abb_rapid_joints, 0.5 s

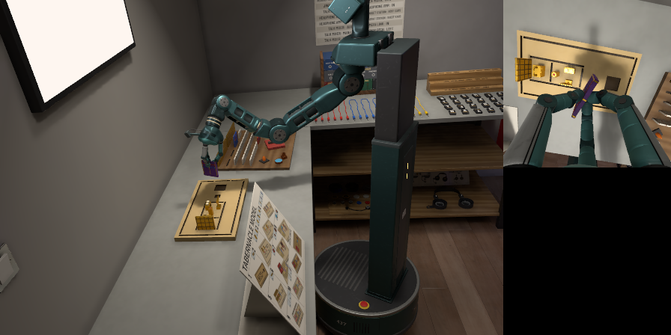R joints -40 54 79 34 -96 134, 490 432 200, 13 14 -98, 16 -98 -12, 3, tips 0 -14 153, 7 4 149, -7 4 152. Torso joints 605. Base. Camera -585 1521 992, 54 -69 -48, -82 -57 -11
MoveAbsJ [-40.3,53.7,79.3,34.4,-96.4,133.9], vmax, fine, tool0;
g_MoveTo 3.3;
Set_thumb [0.0,-14.2,152.5];
Set_index [7.0,4.0,149.4];
Set_middle [-6.6,3.8,151.7];
Set_torso [605.2];
Set_base [0.0,0.0,0.0];

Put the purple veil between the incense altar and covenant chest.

MoveAbsJ [-49.2,63.7,59.0,39.2,-91.8,121.2], vmax, fine, tool0;
g_MoveTo 0.0;
Set_thumb [0.0,-5.1,148.1];
Set_index [2.2,1.0,146.2];
Set_middle [3.3,-1.6,145.3];
